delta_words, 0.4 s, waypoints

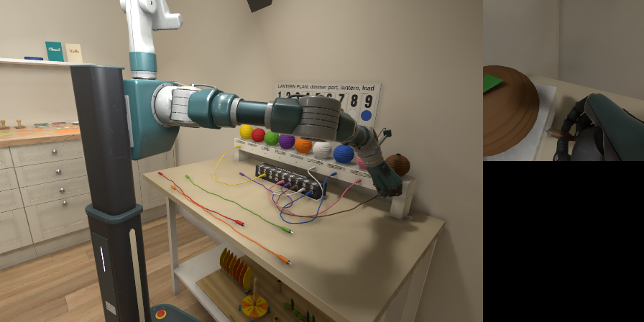R 508 349 814, 21 85 48, 56 30 -77, 0, tips 17 35 106, 19 56 108, 6 45 64, -10 43 57, -22 41 52. Base. Camera 442, 1 29 96, 100 -2 0

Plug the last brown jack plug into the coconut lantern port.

R right 13 up 3 away 12 cw 3t504523485i505479484m500501499r500501499l500499500 B500500500
